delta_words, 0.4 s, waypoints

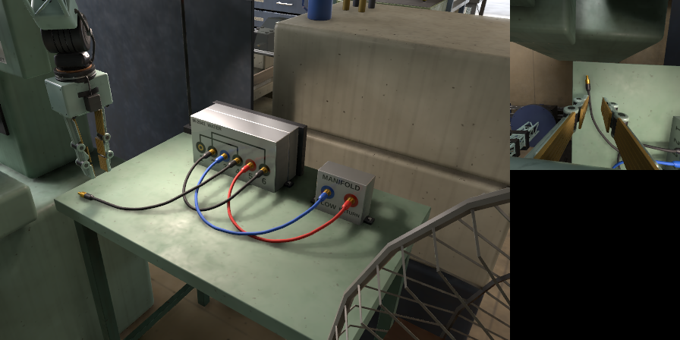R -408 569 984, 2 100 1, 64 -2 76, 34. Base. Camera 675, 0 51 86, 100 -1 0

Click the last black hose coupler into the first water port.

R left 32 down 45 near 6 tipnear 1 ccw 11 tipleft 1 close 1 B501500499
